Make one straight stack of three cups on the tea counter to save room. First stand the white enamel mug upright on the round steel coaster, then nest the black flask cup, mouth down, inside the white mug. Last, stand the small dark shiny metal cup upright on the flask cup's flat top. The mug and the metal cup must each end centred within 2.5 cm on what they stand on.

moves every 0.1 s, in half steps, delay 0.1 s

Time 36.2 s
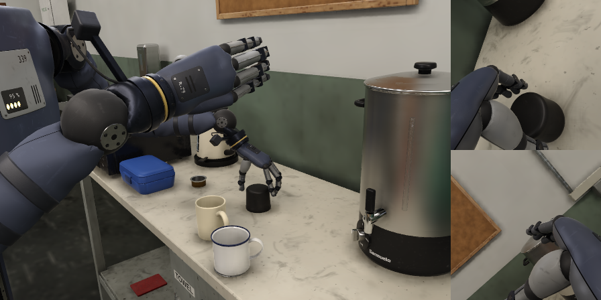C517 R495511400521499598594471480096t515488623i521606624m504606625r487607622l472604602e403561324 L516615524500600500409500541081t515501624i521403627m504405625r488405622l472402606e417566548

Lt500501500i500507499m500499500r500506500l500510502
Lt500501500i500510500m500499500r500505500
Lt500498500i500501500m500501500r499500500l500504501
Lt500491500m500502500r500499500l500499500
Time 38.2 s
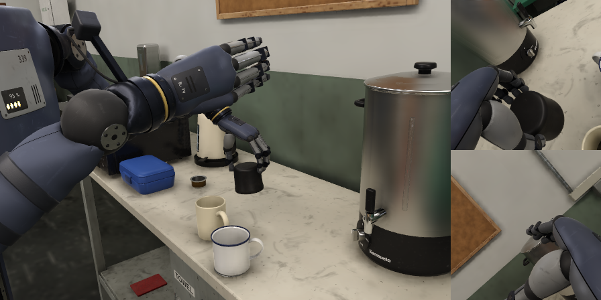C517 R495511400521499598594471480096t515488623i521606624m504606625r487607622l472604602e403561324 L506586490509599495413510548068t515493624i521411625m504410625r488416622l473415609e418568546

L468500400494506493500
L468502400495508491500e497540442
L467506402495508491500
L470510410494506493500
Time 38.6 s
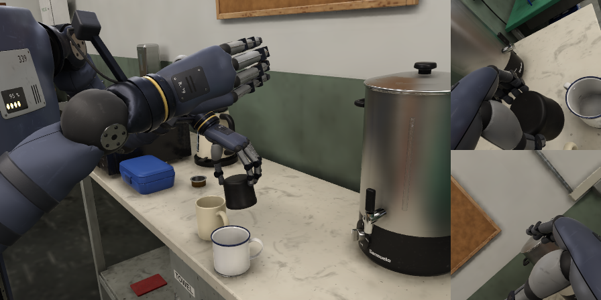C517 R495511400521499598594471480096t515488623i521606624m504606625r487607622l472604602e403561324 L499586468514599491416517552068t515493624i521411625m504410625r488416622l473415609e419576535

L473514422496506494500
L481514445
L490510469499502497500
L496506489
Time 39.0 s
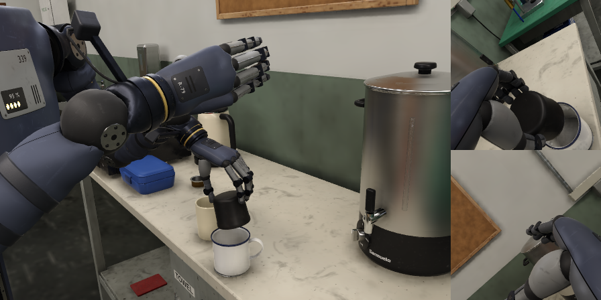C517 R495511400521499598594471480096t515488623i521606624m504606625r487607622l472604602e403561324 L494589451518598488419522555067t515493624i521411625m504410625r488416622l473415609e417582524

hold
hold
L500500500
L500502500
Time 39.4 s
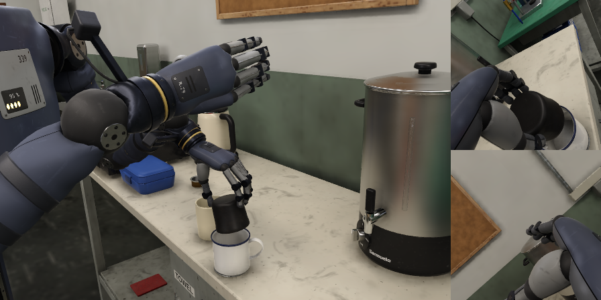C517 R495511400521499598594471480096t515488623i521606624m504606625r487607622l472604602e403561324 L493589450519597488419522555067t515493624i521411625m504410625r488416622l473415609e417582523

L497512501
L494522504
L494524504
L497520503
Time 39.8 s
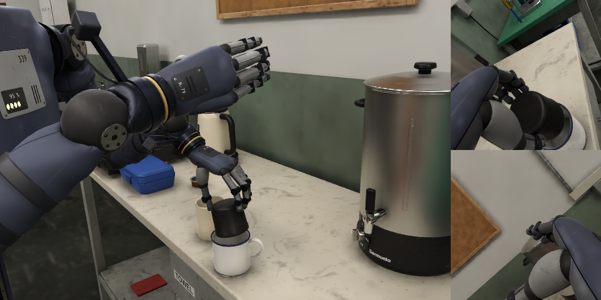C517 R495511400521499598594471480096t515488623i521606624m504606625r487607622l472604602e403561324 L492593450518598488419522555067t515493624i521411625m504410625r488416622l473415609e415582524

L497516501
L497512501502500501500
L498506499503500503500
L501504498506500507500
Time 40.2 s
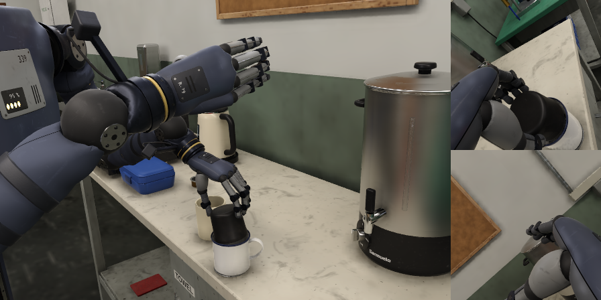C517 R495511400521499598594471480096t515488623i521606624m504606625r487607622l472604602e403561324 L492596451518598489419521555067t515493624i521411625m504410625r488416622l473415609e413583525

L503502497507500510500
L505502498508500512500
L503500497508500512500
L503498499507500510500
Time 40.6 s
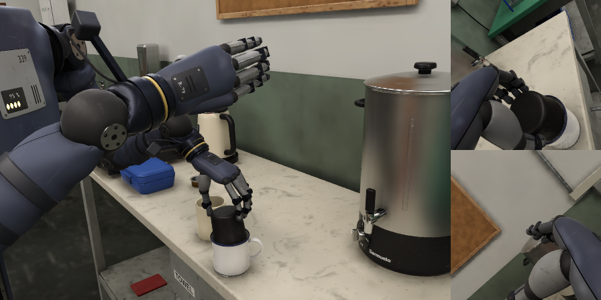C517 R495511400521499598594471480096t515488623i521606624m504606625r487607622l472604602e403561324 L492597450511599493418512556068t515493624i521411625m504410625r488416622l473415609e417583523

L503500499506500507500
L503502499504500506500
L501504498504500506500
L501504498
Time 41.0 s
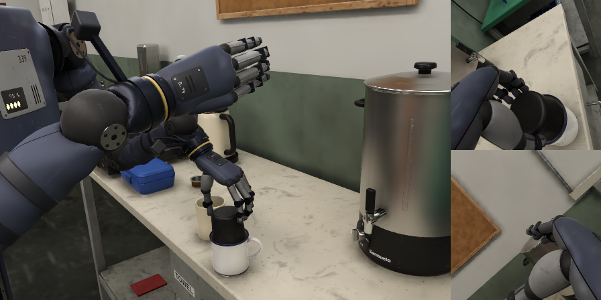C517 R495511400521499598594471480096t515488623i521606624m504606625r487607622l472604602e403561324 L493597450505600497418506556068t515493624i521411625m504410625r488416622l473415609e421582520

L501508498503500503500
L502510501503500503500
L500506500
L500502500
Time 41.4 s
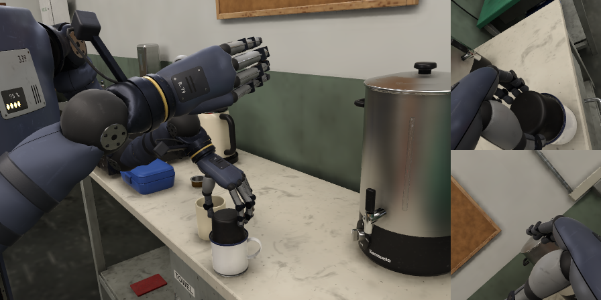C517 R495511400521499598594471480096t515488623i521606624m504606625r487607622l472604602e403561324 L493599450502600499417502556068t515493624i521411625m504410626r488416622l473415609e423582519

hold
hold
L503508499503500503500
L503520497
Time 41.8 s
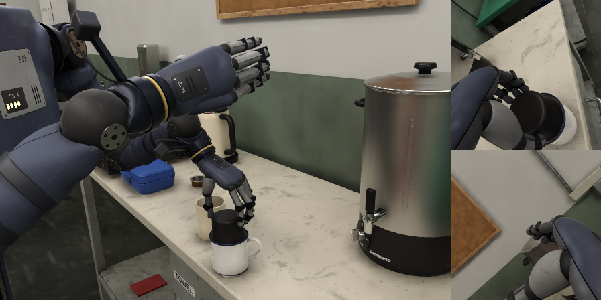C517 R495511400521499598594471480096t515488623i521606624m504606625r487607622l472604602e403561324 L493599450502600499417502556068t515493624i521411625m504410626r488416622l473415609e423582519

L503528499503500503500
L500528500
L500522500
L500516500t501491500i500504500m500504500
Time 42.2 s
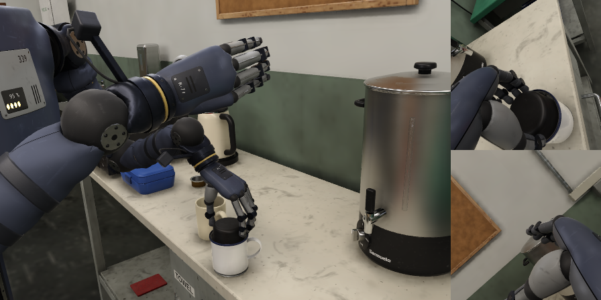C517 R495511400521499598594471480096t515488623i521606624m504606625r487607622l472604602e403561324 L493605450500600501417499556068t515493624i521411625m504410626r488416622l473415609e423583519

Lt500497500i500501500m500501500
Lt500501500i500499500m500499500r500499500l500499500
Lt500502500i500498500m500498500r500497500l500497500
Lt500503500i500497500m500497500r500496500l500496500
Lt500503500i500496500m500496500r500496500l501499500
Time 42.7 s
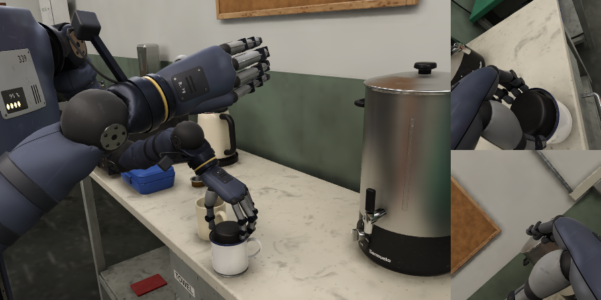C517 R495511400521499598594471480096t515488623i521606624m504606625r487607622l472604602e403561324 L494606450500600501417499556071t515495624i521410625m504409626r488415622l472413609e422583519

Lt500504500i500498500m500498500r500495500l500496499
Lr500494500l500494498
hold
hold
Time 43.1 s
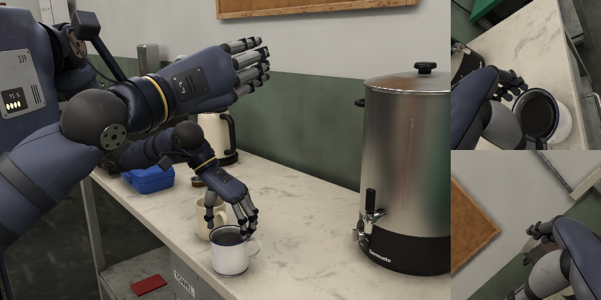C517 R495511400521499598594471480096t515488623i521606624m504606625r487607622l472604602e403561324 L493606450500600501417499556078t515499624i521407625m504406626r488409622l473408608e422583519

L500486500
L498474504500498500500t500501500i500499500m500499500r500499500l500499500
L495466520498490499500
L492464538496480498500r500499500
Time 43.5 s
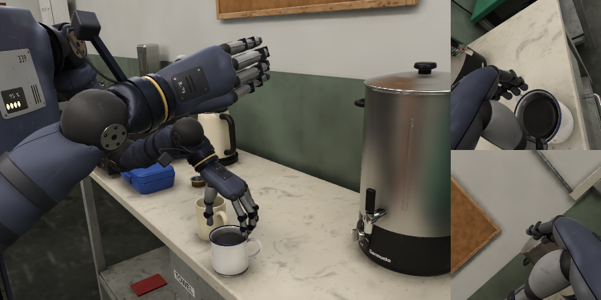C517 R495511400521499598594471480096t515488623i521606624m504606625r487607622l472604602e403561324 L493603450500600501417499556078t515500624i521407625m504406626r488406622l473405607e423583519

L488470556496472498500
L487480569496466498500
L484490574496462498500
L484496574497462497500
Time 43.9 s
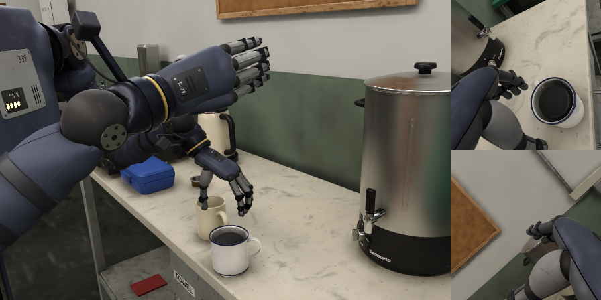C517 R495511400521499598594471480096t515488623i521606624m504606625r487607622l472604602e403561324 L492598459501600499409502542080t515500624i521406625m504405626r488405622l473404607e416582523

L485500572497462497500
L485500572496462498500
L487500573496462498500
L487500573497462497500
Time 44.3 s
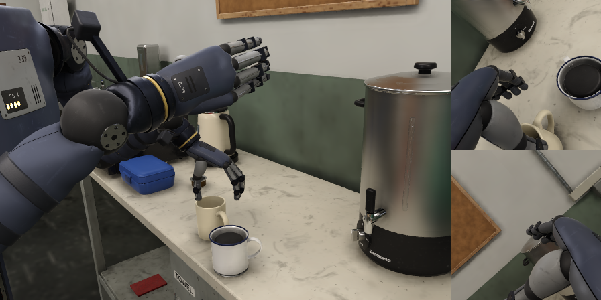C517 R495511400521499598594471480096t515488623i521606624m504606625r487607622l472604602e403561324 L488597477504600496401505511080t515500624i521406625m504405626r488405622l473404607e404582528

L485500572497462497500
L485500572496462498500
L485502572496462498500
L485500572496464498500
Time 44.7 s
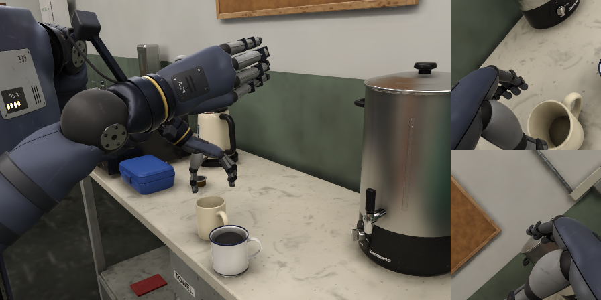C517 R495511400521499598594471480096t515488623i521606624m504606625r487607622l472604602e403561324 L485597493508600494402507482080t515500624i521406625m504405626r488405622l473404607e393581529

L485500572498462499500
L485504572498462499500
L485506572497462497500
L485508572497462497500
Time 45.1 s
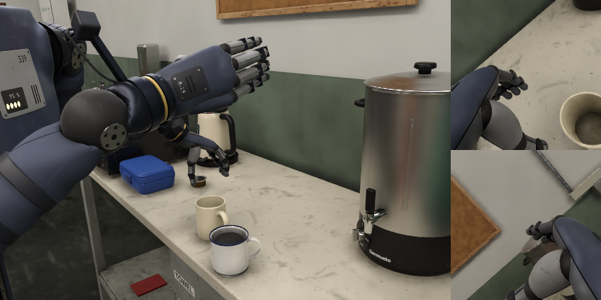C517 R495511400521499598594471480096t515488623i521606624m504606625r487607622l472604602e403561324 L482597508511599494411507455080t515500624i521406625m504405626r488405622l473404607e384581527

L485512572496462498500
L485514572496462498500
L485518572497462497500e482500486
L485518572497462497500
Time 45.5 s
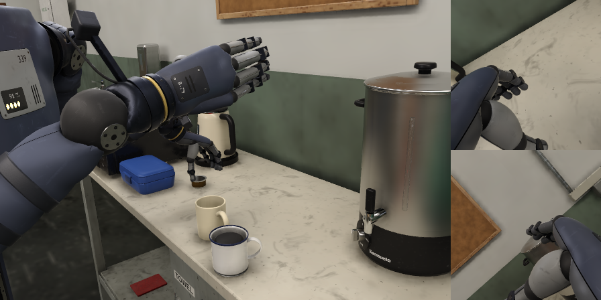C517 R495511400521499598594471480096t515488623i521606624m504606625r487607622l472604602e403561324 L479599524514599494427506432080t515500624i521406625m504405626r488405622l473404607e378581523

L485518572496462498500
L485518572496462498500
L485520572496462498500
L485520572497462497500
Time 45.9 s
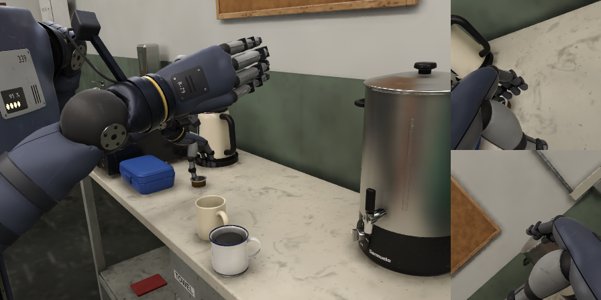C517 R495511400521499598594471480096t515488623i521606624m504606625r487607622l472604602e403561324 L475603540518598495450505414080t515500624i521406625m504405626r488405622l473404607e377582519

L485518572497462497500e512506492
L486518570496462498500e519506497
L487518573496462498500
L485520572496462498500
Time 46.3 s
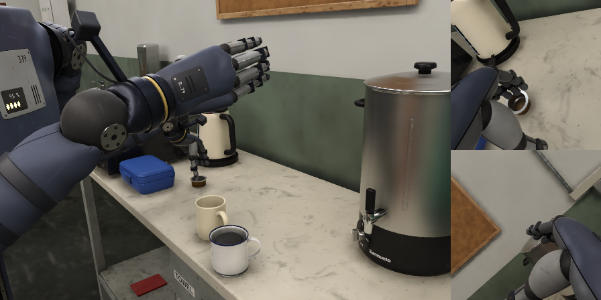C517 R495511400521499598594471480096t515488623i521606624m504606625r487607622l472604602e403561324 L472607555521598498476503403080t515500624i521406625m504405626r488405622l473404607e379584517

L486518566498466499500
L489516559498470499500
L493514541499478497500
L495514520501488498500
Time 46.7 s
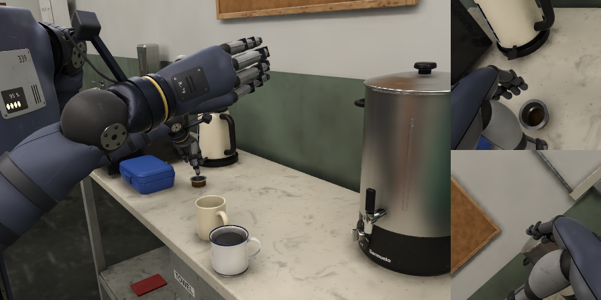C517 R495511400521499598594471480096t515488623i521606624m504606625r487607622l472604602e403561324 L470612570522597500502500400080t515500624i521406625m504405626r488405622l473404607e385585516

L497510507
hold
L500500500500500500500
hold
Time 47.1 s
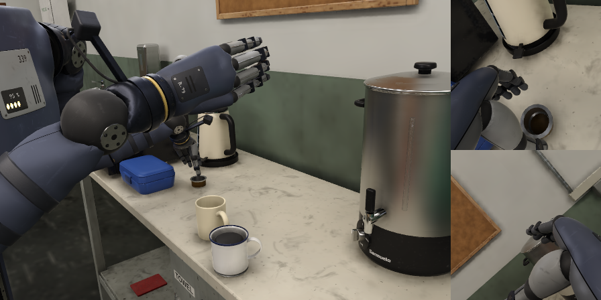C517 R495511400521499598594471480096t515488623i521606624m504606625r487607622l472604602e403561324 L469614573523597502507500400080t515500624i521406625m504405626r488405622l473404607e387586516

hold
L500508500
L500518500e496498505
L501532498e489494515
L502540501e485490519
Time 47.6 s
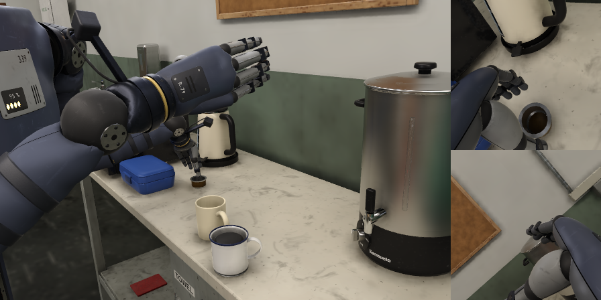C517 R495511400521499598594471480096t515488623i521606624m504606625r487607622l472604602e403561324 L469616573523597502507500400080t515500624i521406625m504405626r488405622l473404607e386585516

L500534500e490494513
L500524500e497498503
L500512500
hold
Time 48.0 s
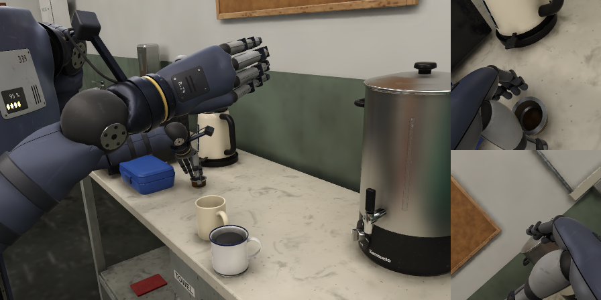C517 R495511400521499598594471480096t515488623i521606624m504606625r487607622l472604602e403561324 L469623573523597502507500400080t515500624i521406625m504405626r488405622l473404607e384584519

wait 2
Lt500496500i500504500m500504500r500504500l500501501
Lt500488500i500512500m500511500r500512500l500508503
Li500512500m500511500l500509502
Lt500489500i500512500m500512500r500512500l500512501
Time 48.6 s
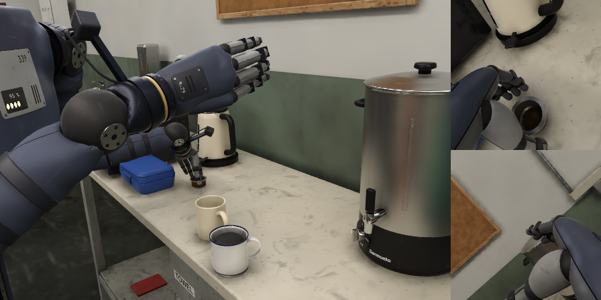C517 R495511400521499598594471480096t515488623i521606624m504606625r487607622l472604602e403561324 L469623573523597502507500400072t515496624i521410625m504409626r488410622l473407608e384584519

Lt500490500i500512500m500512500r500512500l500509500
Lt500490500i500510500m500512500r500510500
Lt500502500i500500499m500502500r500505500l499507499
Lt500497499i500501499m500499499r500502500l499505500
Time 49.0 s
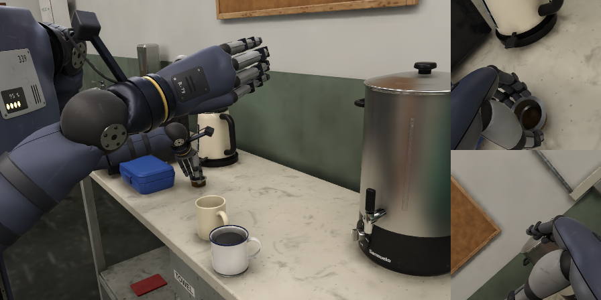C517 R495511400521499598594471480096t515488623i521606624m504606625r487607622l472604602e403561324 L469623573523597502507500400050t515487625i521423626m504422626r488424622l473420610e384584519

Lt500491499i500502500m500500499
Lt500487499i500505500m500502499
L500498500t501489499
L500486500t501488499i499509499m500506499r500503500l500502500
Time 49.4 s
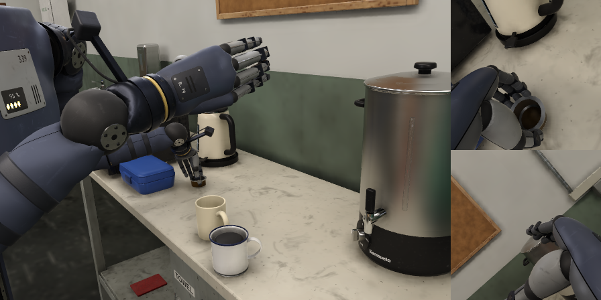C517 R495511400521499598594471480096t515488623i521606624m504606625r487607622l472604602e403561324 L469623573523597502507500400049t515486624i521422626m504421626r488427622l472425610e384584519

L502472496
L505456474500508500500l500502500
L510446448500516500500i500508499
L515450421500524500500e488498497
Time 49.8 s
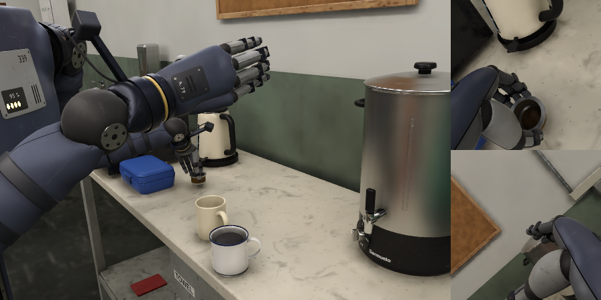C517 R495511400521499598594471480096t515488623i521606624m504606625r487607622l472604602e403561324 L470619572523597502506500400048t515486624i521423626m503422626r488430622l472427610e384584519

L519460403500528500500e487500494
L520468397499532502500e491502490
L521468395499532502500e497502488
L522468396498532499500e502502490
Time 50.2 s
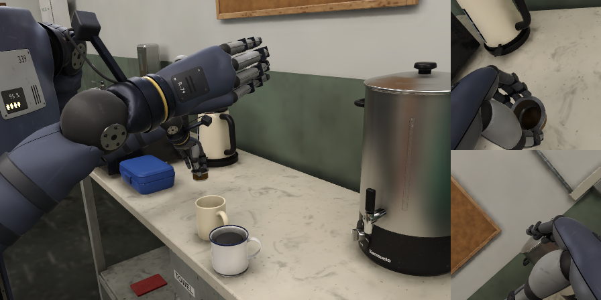C517 R495511400521499598594471480096t515488623i521606624m504606625r487607622l472604602e403561324 L474608551522597497485501401048t515486625i521424626m503422626r488430622l472428610e381584517

L522468396498532499500e510504493
L521468395498532499500e517506492
L522468396500532500500e524508491
L522470396500532500500e531508490
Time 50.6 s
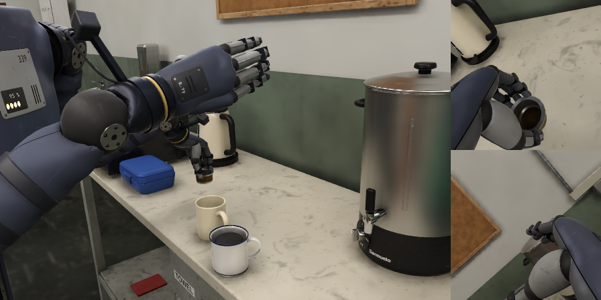C517 R495511400521499598594471480096t515488623i521606624m504606625r487607622l472604602e403561324 L478601529521597492462500407048t515486625i521424626m503423626r488430622l472428610e383585515

L521476393497532501500e534510487
L522484392497532501500e538508488
L522490392498534499500e539506496
L524496392500534500500e543504497
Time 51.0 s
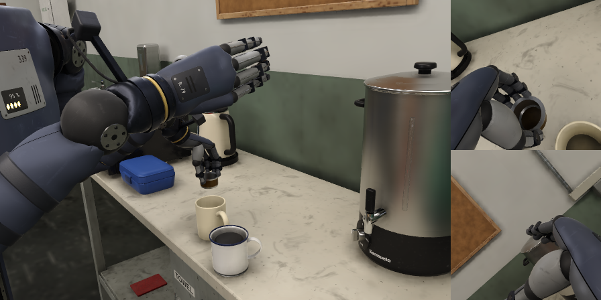C517 R495511400521499598594471480096t515488623i521606624m504606625r487607622l472604602e403561324 L483596505518597487441500419048t515486625i521424626m503423626r488430622l472428610e390587512

L524500392500534500500e548504495
L522500392498532499500e547504484
L522500392497532501500e548504476
L523500390497534501500e560500488
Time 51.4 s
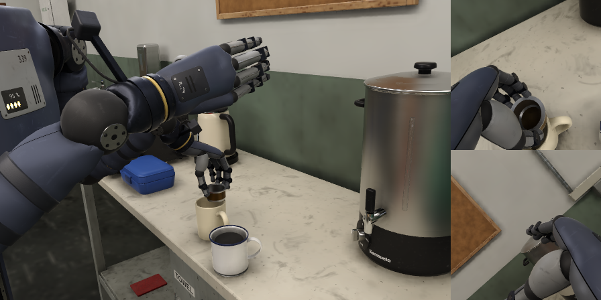C517 R495511400521499598594471480096t515488623i521606624m504606625r487607622l472604602e403561324 L488596482515597483423501436048t515486625i521424626m503423626r488430622l472428610e400588511

L522502392498534499500e561498486
L521506400500530500500e554498478
L518508410498528499500e556492488
L513508436498520499500e542492499
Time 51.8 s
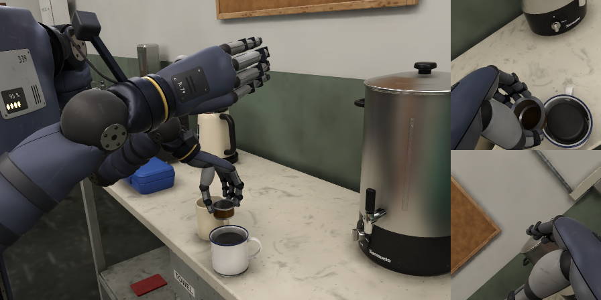C517 R495511400521499598594471480096t515488623i521606624m504606625r487607622l472604602e403561324 L493597458510598480410500456048t515486625i521424626m503423626r488430622l472428610e413588506

L507508466498512499500
L502504486
hold
hold
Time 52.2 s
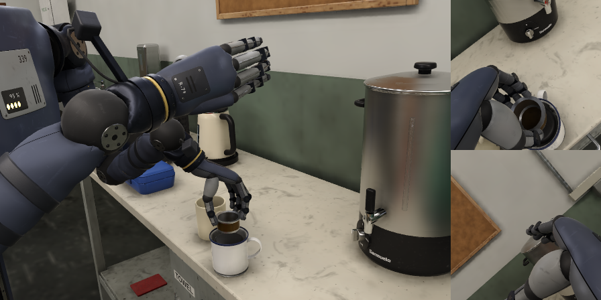C517 R495511400521499598594471480096t515488623i521606624m504606625r487607622l472604602e403561324 L495598449508597479406500466048t515486625i521424626m503423626r488430622l472428610e419587505

hold
L501508503499500502500
L500518504
L498524504
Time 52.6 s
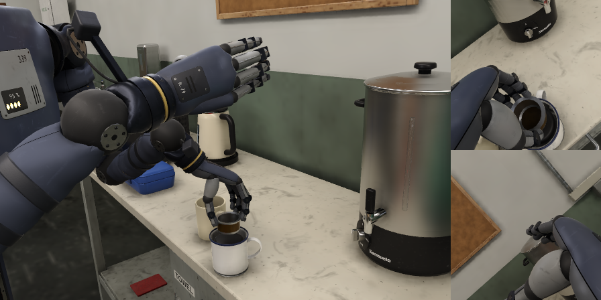C517 R495511400521499598594471480096t515488623i521606624m504606625r487607622l472604602e403561324 L495599449508597478406500466048t515486625i521424626m503423626r488430622l472428610e418587506

L499524502
L499520502
L500516500t501491499i499506499m501504499
Lt500497500i500502500m500501500
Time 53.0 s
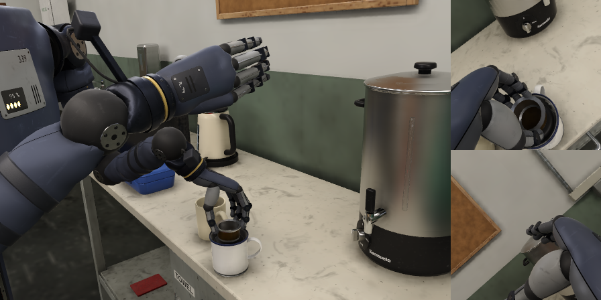C517 R495511400521499598594471480096t515488623i521606624m504606625r487607622l472604602e403561324 L495604449507597478406500466048t515486625i521424626m503423626r488430622l472428610e416587507

Lt500501500i500499500m500499500r500499500l500499500
Lt500502500i500497500m500497500r500497500l500497500
Lt500503500i500496500m500496500r500496500l500496500
Lt500504500i500496500m500496500r500495500l500495500
Lt500509500i500489500m500490500r500483500l500483499
